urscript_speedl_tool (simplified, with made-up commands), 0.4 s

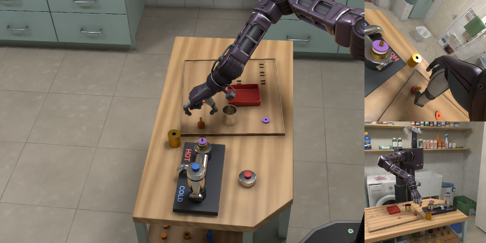R -13 1229 1228, 0 100 0, -100 0 -2, 38, tips 13 4 99, 13 73 98, 5 36 63, -8 34 55, -18 33 50. Base. Camera 1319, -4 72 70, 100 6 0

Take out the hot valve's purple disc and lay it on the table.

speedl(in_tool([0.191, 0.012, -0.060, 0.00, -0.01, -1.04]), a=5)
rq_move(162)
set_thumb([0.001, 0.004, -0.002])
set_index([0.002, -0.017, -0.010])
set_middle([0.000, 0.000, 0.000])
set_ring([0.003, 0.000, 0.000])
set_little([0.000, 0.000, 0.000])
set_base([0.000, 0.000, 0.000])
